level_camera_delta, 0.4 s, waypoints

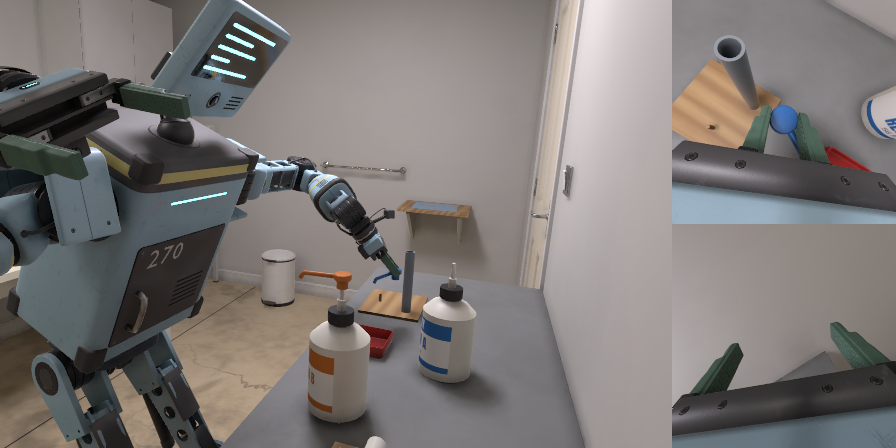R -174 14 402, 91 12 -38, -40 39 -83, 110. L 180 391 1246, 65 76 4, 1 4 -100, 32. Base. Camera 1329, 1 21 98, 100 -4 0

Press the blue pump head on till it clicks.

R500500500 L541434381499552503490 B500500500
